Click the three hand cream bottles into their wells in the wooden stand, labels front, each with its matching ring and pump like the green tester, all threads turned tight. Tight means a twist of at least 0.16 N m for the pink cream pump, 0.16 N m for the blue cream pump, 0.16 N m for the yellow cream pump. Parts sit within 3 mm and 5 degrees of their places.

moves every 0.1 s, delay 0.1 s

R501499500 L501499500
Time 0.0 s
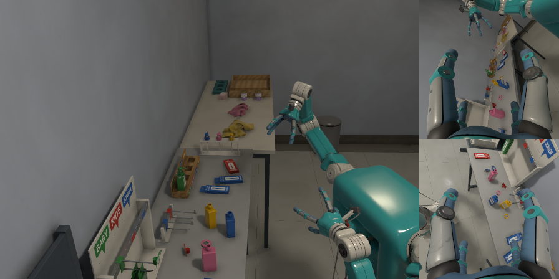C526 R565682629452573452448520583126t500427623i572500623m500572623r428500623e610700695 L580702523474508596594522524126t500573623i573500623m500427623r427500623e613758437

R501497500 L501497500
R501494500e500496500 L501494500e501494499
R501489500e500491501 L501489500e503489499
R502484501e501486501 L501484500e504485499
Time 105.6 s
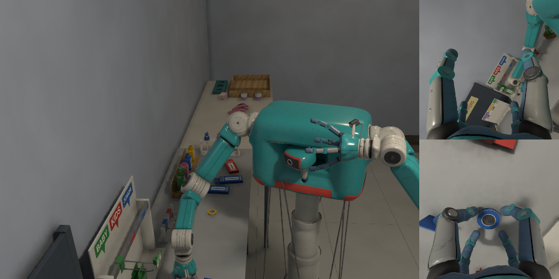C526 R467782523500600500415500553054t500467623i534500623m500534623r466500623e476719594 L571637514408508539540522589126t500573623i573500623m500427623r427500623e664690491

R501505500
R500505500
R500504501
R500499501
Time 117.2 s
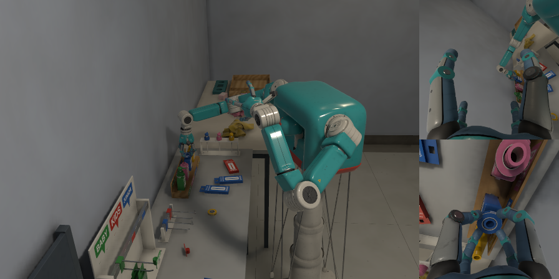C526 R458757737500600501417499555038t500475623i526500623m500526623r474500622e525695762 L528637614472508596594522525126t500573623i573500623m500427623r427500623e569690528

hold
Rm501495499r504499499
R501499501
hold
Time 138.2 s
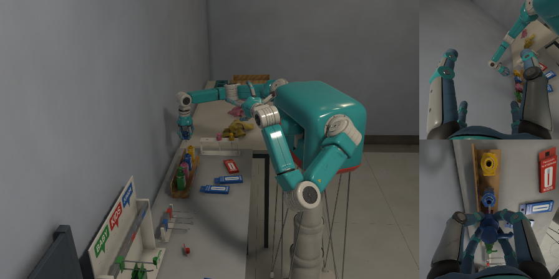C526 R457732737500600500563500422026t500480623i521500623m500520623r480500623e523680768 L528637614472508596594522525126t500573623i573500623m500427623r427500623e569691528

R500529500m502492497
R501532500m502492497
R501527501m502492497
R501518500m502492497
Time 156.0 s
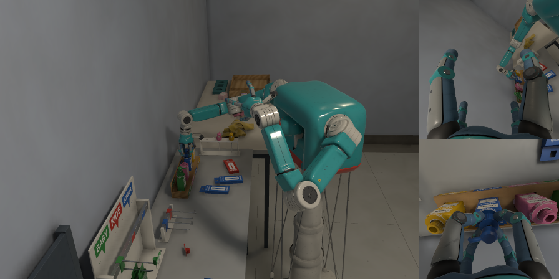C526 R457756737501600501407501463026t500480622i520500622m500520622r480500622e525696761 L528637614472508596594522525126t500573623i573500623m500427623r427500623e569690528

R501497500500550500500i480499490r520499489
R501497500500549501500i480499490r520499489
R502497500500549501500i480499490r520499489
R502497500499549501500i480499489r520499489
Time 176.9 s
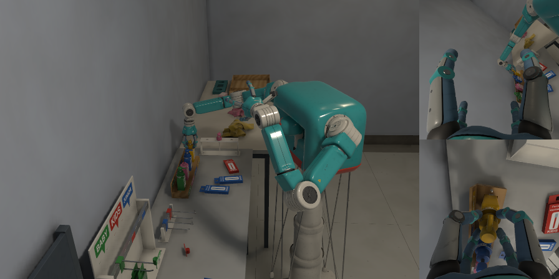C526 R460755761499600501574501433031t500478623i522500624m500523624r477500623e531690772 L528637614472508596594522525126t500573623i573500623m500427623r427500623e569691528

Rt500503500i493500499m500494499r507500500
Rt500504497i493500496m500493496r505500497
Rt500510494i484500491m500484491r514500492
Rt500516491i477500486m500477486r521500487
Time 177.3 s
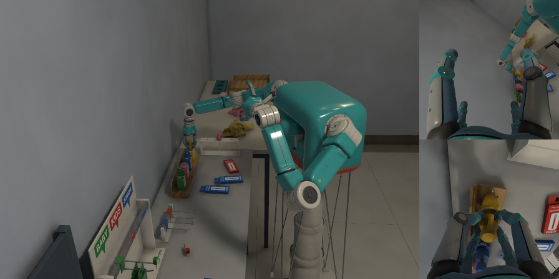C526 R460755761500600501575501433027t500480623i519500624m500520624r479500623e531690772 L528637614472508596594522525126t500573623i573500623m500427623r427500623e569691528

Rt500516492i476500487m500476487r523500488
Rr522500488
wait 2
R501498500499522500500
R501498500499544500500
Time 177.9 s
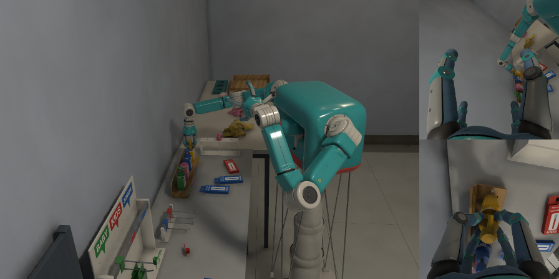C526 R460755761500600501572501431025t500481623i519500623m500520623r480500623e531691772 L528637614472508596594522525126t500573623i573500623m500427623r427500623e569691528

R501498500499552500500
R501498500499553500500
R501499500499553500500
R501499501499553500500
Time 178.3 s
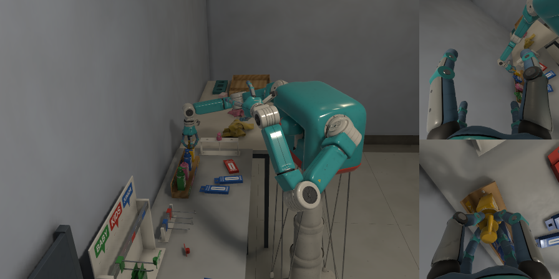C526 R460755761500600501504501400025t500481623i519500623m500520623r480500623e532693771 L528637614472508596594522525126t500573623i573500623m500427623r427500623e569691528

R501499501499553500500
R500499501499554500500
R501499501499554500500
R501499501499553501500e501504499
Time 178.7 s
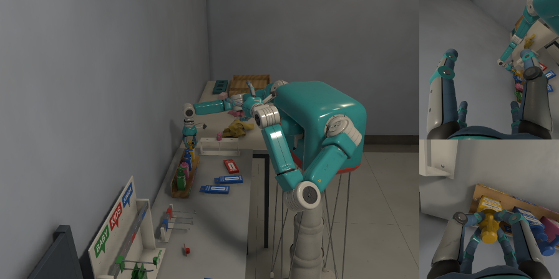C526 R460755761500600501432501427025t500481623i519500623m500520623r480500623e532696769 L528637614472508596594522525126t500573623i573500623m500427623r427500623e569691528

R501499501499553501500
R501499501499553500500
R501499501499553500500
R501499501499554500500
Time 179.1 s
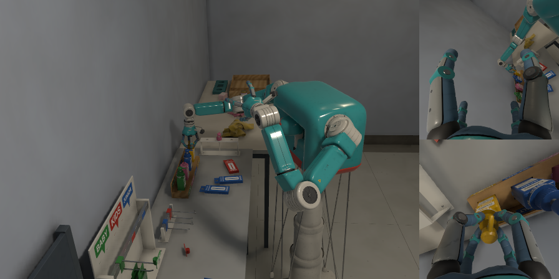C526 R460755761500600501400500496025t500481623i519500623m500520623r480500622e532698768 L528637614472508596594522525126t500573623i573500623m500427623r427500623e569691528

R501499501499554500500
R501499501499553500500
R502499501499553500500
R502499501499553500500
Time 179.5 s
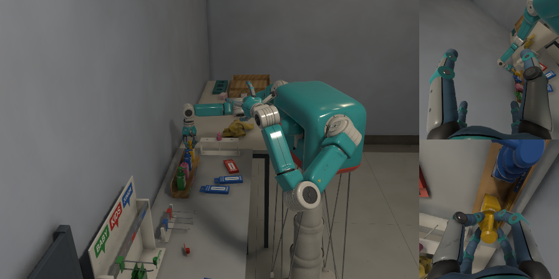C526 R460755761500600500426500568025t500481623i519500623m500520623r480500622e532702766 L528637614472508596594522525126t500573623i573500623m500427623r427500623e569691528

R502499501500553500500
R502499501500553500500
R502499501499553500500
R502499501499554500500
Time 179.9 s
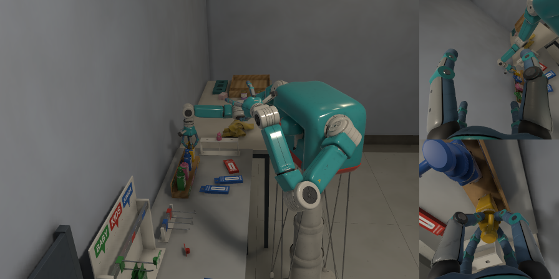C526 R460755761500600500496500600025t500481623i519500623m500520623r480500622e532705762 L528637614472508596594522525126t500573623i573500623m500427623r427500623e569691528

R502499501500554500500
R502499501500549500500t500512495i482500491m500482492r516500493e501506495
R502499501500529500500t500504499i493500498m500494498r506500498
R502499501500508500500t500499500i501500500m500501500r499500500
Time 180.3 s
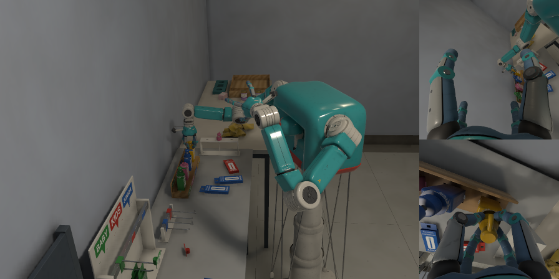C526 R460755761500600501563500578026t500481623i519500623m500520623r480500623e532708760 L528637614472508596594522525126t500573623i573500623m500427623r427500623e569691528

Rt500498500i502500500m500502500r498500500
Rt500497499i503500499m500503499r497500499
Rt500497500i504500500m500504500r496500500
R501499500500498500500t500488499i513500499m500512500r488500500
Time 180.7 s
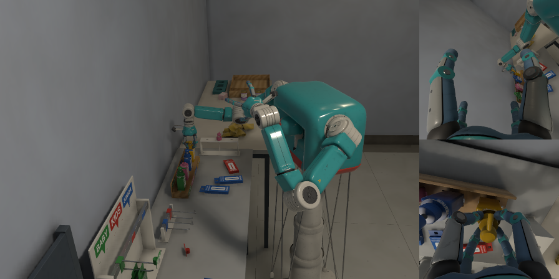C526 R460755762500600501565499576031t500477623i522500623m500522623r477500622e532708760 L528637614472508596594522525126t500573623i573500623m500427623r427500623e569691528

R501499499500492500500t500483500i515500500m500514501r487500501
R501498499500483500500t500488500m500512500
R500498500500468501500t500495500i507500500r494500500
R500498501501456501500
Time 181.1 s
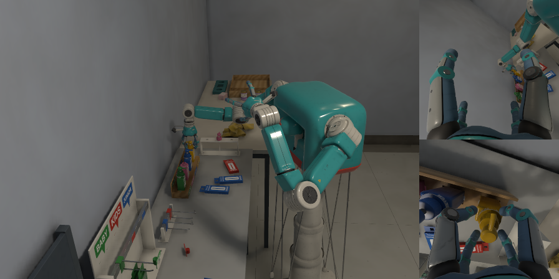C526 R460755761500600501550499587059t500462623i535500623m500535623r465500623e532707761 L528637614472508596594522525126t500573623i573500623m500427623r427500623e569691528

R501499500501450500500t500501500
R501498500501449500500
R500498500501448500500
R500498500501448500500
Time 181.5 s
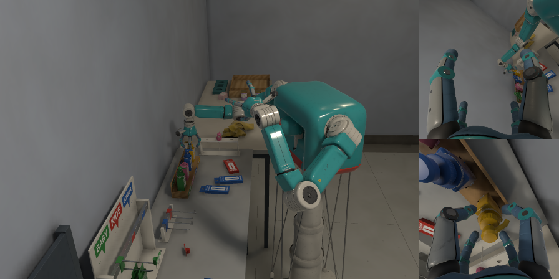C526 R460755761500600501479499598060t500463623i537500623m500537623r464500623e532704765 L528637614472508596594522525126t500573623i573500623m500427623r427500623e569691528

R501499500501449500500
R501498500501449500500
R501499500501449499500
R500498500501448499500
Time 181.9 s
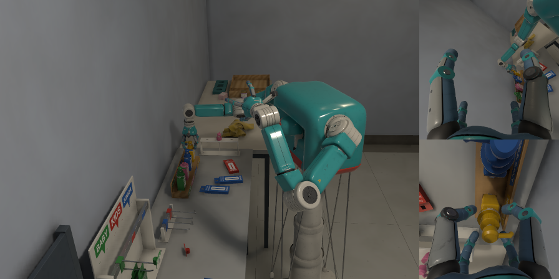C526 R460755761500600501417499556060t500463623i537500623m500537623r464500623e532700767 L528637614472508596594522525126t500573623i573500623m500427623r427500623e569691528

R500498500500448500500
R501498501500449500500
R501499500501449500500
R501499500501448500500
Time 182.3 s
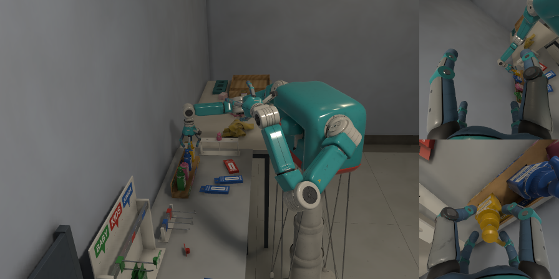C526 R460755762500600501401500483060t500463623i537500623m500537623r464500623e532698769 L528637614472508596594522525126t500573623i573500623m500427623r427500623e569691528

R501498500501448500500
R500498500501449500500
R500498500501449500500
R501499500501449500500
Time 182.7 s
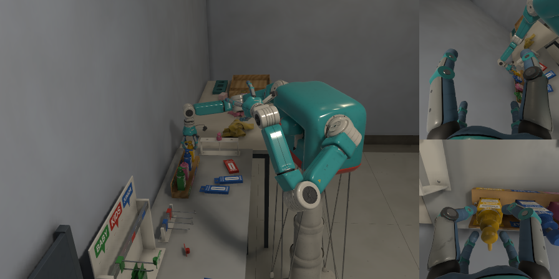C526 R460755761500600501440501420060t500463623i537500623m500537623r464500623e532695770 L528637614472508596594522525126t500573623i573500623m500427623r427500623e569691528

R501499500501448500500
R501498501501448500500t500504500i495500500m500496500r504500500
R501498500501449500500t500512500i488500500m500488500r512500500
R501499500501452500500t500512500i488500500m500488500
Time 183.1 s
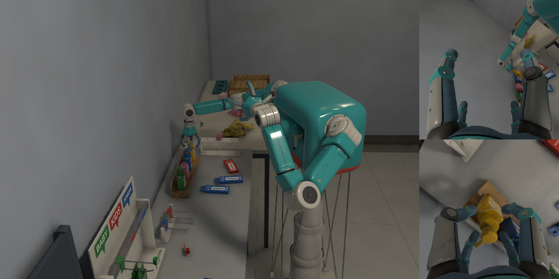C526 R460755762500600501512501401057t500465623i535500623m500535623r465500623e532693771 L528637614472508596594522525126t500573623i573500623m500427623r427500623e569691528

R500499500500469500500t500512500i487500500m500488500r512500500
Rt500512500i487500500m500487500r512500500
Rt500511500i488500500m500488500r512500500
Rt500504499i494500498m500494498r506500498
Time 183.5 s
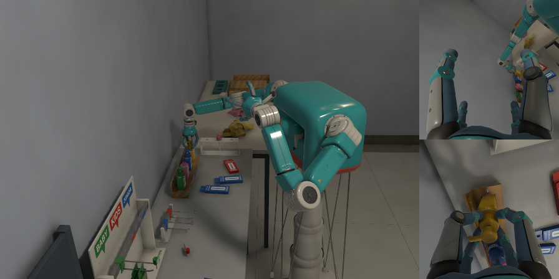C526 R460755761500600500547501412029t500480624i521500624m500522624r478500624e531692772 L528637614472508596594522525126t500573623i573500623m500427623r427500623e569691528

Rt500508495i486500492m500486492r513500493
Rt500514491i479500487m500478486r521500487
Rt500515491i478500487m500477487r522500487
Ri479500488m500478488r521500488
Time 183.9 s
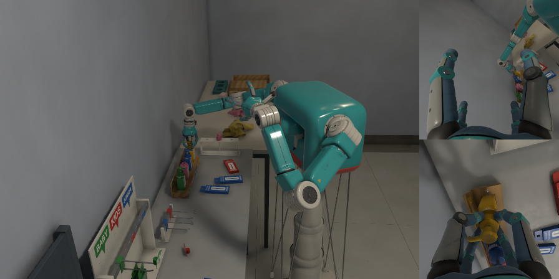C526 R460756762500600501547501412026t500481623i519500623m500521623r480500623e531692771 L528637614472508596594522525126t500573623i573500623m500427623r427500623e569691528

Ri480500489r521500489
Rt500513493
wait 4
R501496499
hold
hold
hold
R501496500500521500500
R501497500500542500500
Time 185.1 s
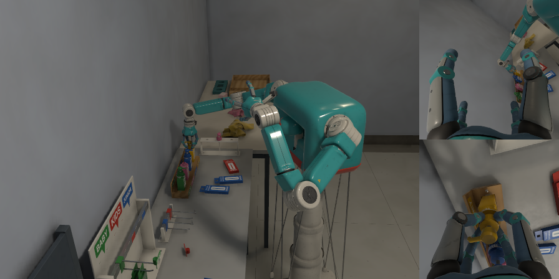C526 R460756761500600501536501407026t500481622i519500623m500521623r480500623e531692771 L528637614472508596594522525126t500573623i573500623m500427623r427500623e569691528

R501497500499551500500e502500500
R501497500499551501500
R501497500499551500500
R501497500499552500500
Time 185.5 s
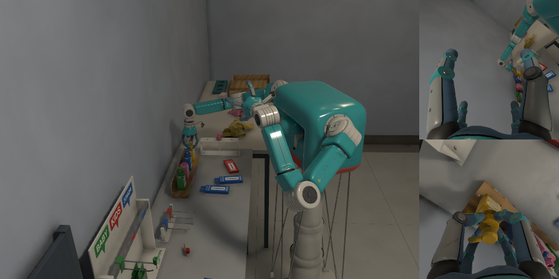C526 R460756761500600501463501407026t500481622i520500623m500521623r480500622e532693771 L528637614472508596594522525126t500573623i573500623m500427623r427500623e569691528

R501497500499552500500
R501497500499552500500
R501497500499552500500
R501497500499552500500
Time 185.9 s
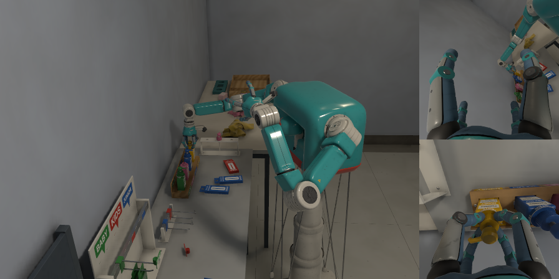C526 R460756761500600501409501459026t500481622i520500623m500521623r480500622e532696769 L528637614472508596594522525126t500573623i573500623m500427623r427500623e569691528

R501497501499552500500
R501497501499552500500
R501497501500552500500
R501497501500550500500
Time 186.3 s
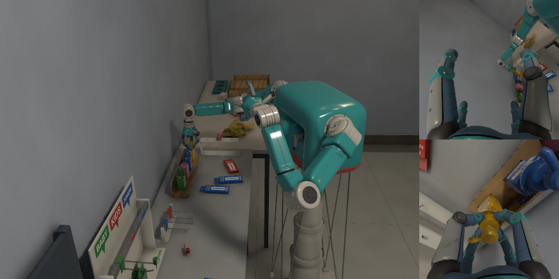C526 R460756761501600501406500533026t500481622i520500623m500520623r480500622e532699768 L528637614472508596594522525126t500573623i573500623m500427623r427500623e569691528

R501497501499544500500
R501497501499537500500
R502497501500530500500
R502497501500525501500
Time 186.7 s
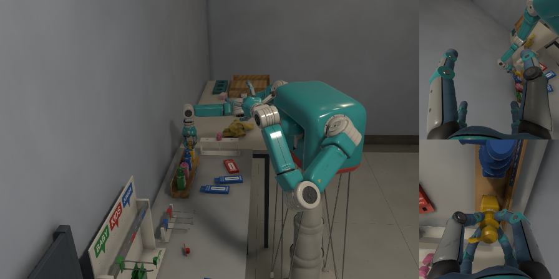C526 R460756761501600500438500579026t500481622i520500623m500520623r480500622e532701766 L528637614472508596594522525126t500573623i573500623m500427623r427500623e569691528

R502497501500522501500
R502497501500520500500
R501497501500518500500
R501497501500516500500
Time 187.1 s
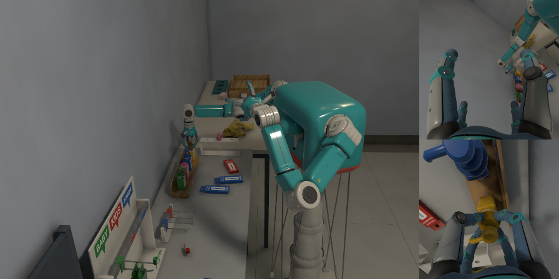C526 R460756761500600500464500593025t500481622i520500623m500520622r481500622e532703765 L528637614472508596594522525126t500573623i573500623m500427623r427500623e569691528

R502497501500513500500
R502497501500509500500
R501497501500506500500
R501497500500506500500t500514493m500480490r519500490
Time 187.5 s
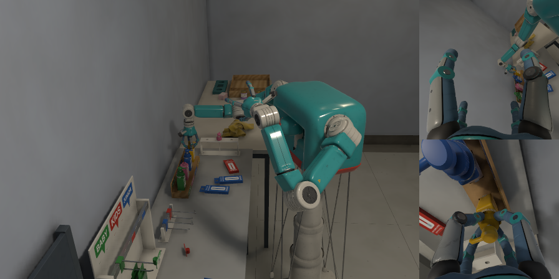C526 R460756761501600500477500597025t500480622i520500623m500519622r481500622e532703764 L528637614472508596594522525126t500573623i573500623m500427623r427500623e569691528

R502497500500506500500
R501497500500506500500
R501498500500500500500
hold
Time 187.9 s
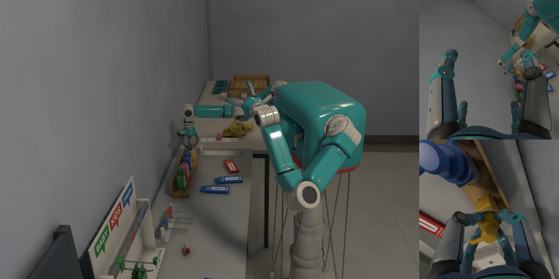C526 R460756761501600500481500598025t500481622i520500623m500519622r481500622e532704764 L528637614472508596594522525126t500573623i573500623m500427623r427500623e569691528

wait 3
R501499500t500513494i481499490m501482491r517499491
Rt500506497i491500496m500492496r508500496
Rt500499500i501500500m500501500r499500500
R501498500t500498500i502500500m500502500r498500500
R501497500t500497500i503500500m500503500r497500500
R501495500t500496500i503500500m500503500r497500500
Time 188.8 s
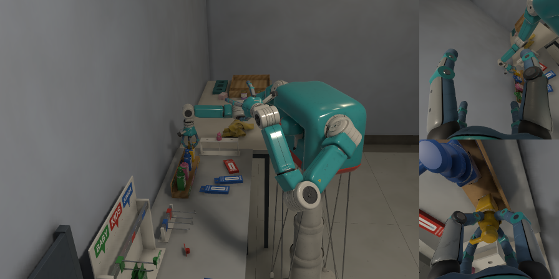C526 R460756761501600500480500598030t500478623i522500623m500522623r479500622e532703764 L528637614472508596594522525126t500573623i573500623m500427623r427500623e569691528

R501486500t500491500i509500500m500509500r491500500
R502474501500501501500t500496500i504500500m500505500r495500500
R506464503502505506500t500493500i508500500m500508500r491500500
R512461507504510513500r494500501
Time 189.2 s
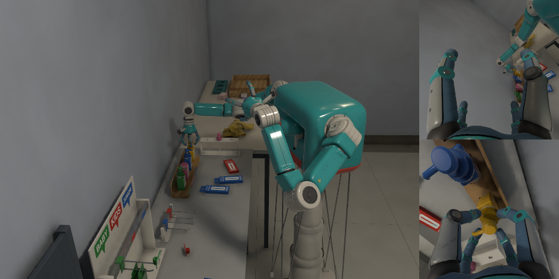C526 R460748762499600501482499598042t500472623i528500623m500528623r473500623e534702767 L528637614472508596594522525126t500573623i573500623m500427623r427500623e569691528

R521466514506515521500
R530474521507519526500
R538481527506524527500r499500500
R544487531503528523500
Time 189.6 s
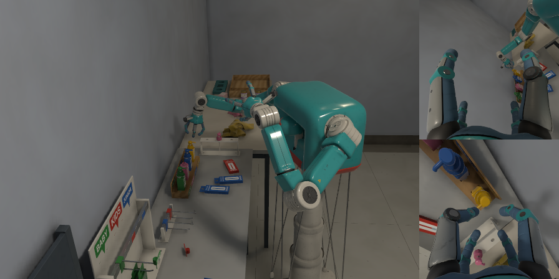C526 R469735769469594513509489599051t500468623i533500623m500532623r468500623e557707779 L528637614472508596594522525126t500573623i573500623m500427623r427500623e569691528

R547493536497531512500
R547499538489532499500
R542506536483530488500
R535512530480525481500e502486510
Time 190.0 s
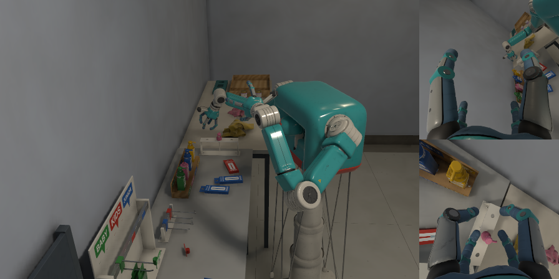C526 R489733785467592522553499585051t500468623i533500623m500532623r467500623e572712781 L529637614472508596594522525126t500573623i573500623m500427623r427500623e569691528

R528517524481520481500e500476517
R522519520484516483500e500476516
R514519512489511489500e499484510
R506515506495506494500
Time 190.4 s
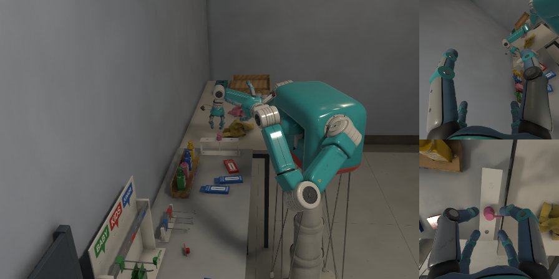C526 R500741795497600503575501566051t500468623i533500623m500532623r467500623e572703787 L529637614472508596594522525126t500573623i573500623m500427623r427500623e569691528

R503510502498503498500
R501505501
R501502500
hold
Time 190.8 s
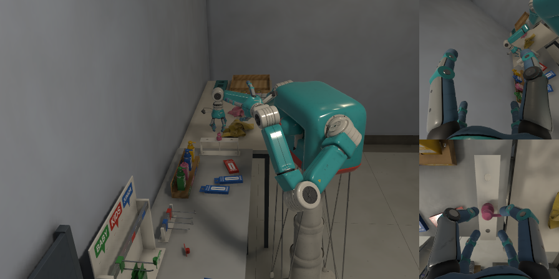C526 R501746795500600500578500563051t500468623i533500623m500532623r467500623e572703787 L528637614472508596594522525126t500573623i573500623m500427623r427500623e569691528

hold
R500499500
R500500500
R502506498
R503513496500501499500
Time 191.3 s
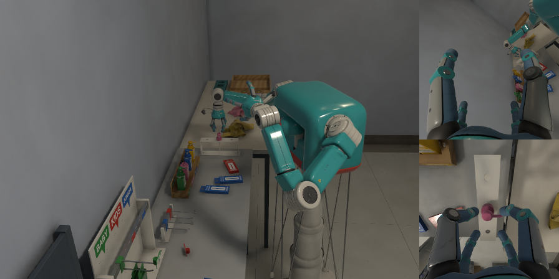C526 R501746795499600500578500563051t500468623i533500623m500532623r467500623e572704786 L528637614472508596594522525126t500573623i573500623m500427623r427500623e569691528

R502519497
R500522499t500503500i496500500m500497500r504500500
R501523500t500511500i488500500m500489500r512500500
R501521500i488500500r512500500
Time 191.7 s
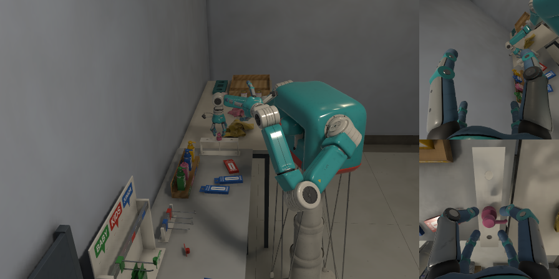C526 R502755794501600500578500562048t500469623i531500623m500531623r469500623e573708784 L528637614472508596594522525126t500573623i573500623m500427623r427500623e569691528

R500512500t500511500i488500500m500489500r512500500
R500504500t500510501i489500500m500489501r511500500
Rt500502499i495500498m500497499r505500498
Rt500504497i491500495m500492496r509500495
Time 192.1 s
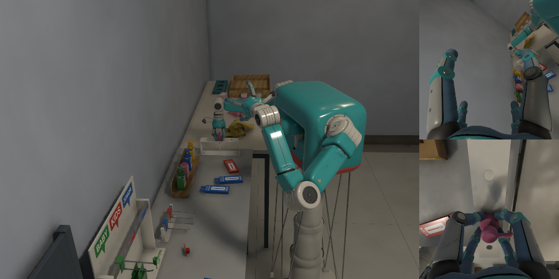C526 R502760794500600500578500562027t500480624i520500624m500521624r479500624e573709783 L528637614472508596594522525126t500573623i573500623m500427623r427500623e569691528

Rt500505496i490500494m500491494r510500494
R501499500i491500495
Ri491500496m500492497r509500496
Rm500493497
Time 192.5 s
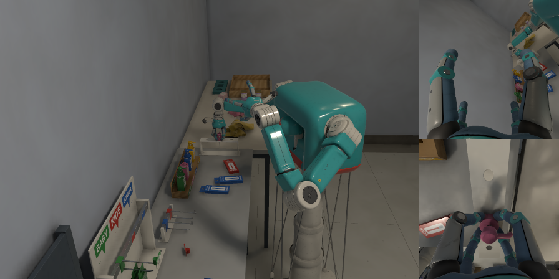C526 R502760794501600500578500562027t500480622i520500623m500520622r480500623e573709783 L528637614472508596594522525126t500573623i573500623m500427623r427500623e569691528

hold
hold
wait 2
R500499501
R500500501
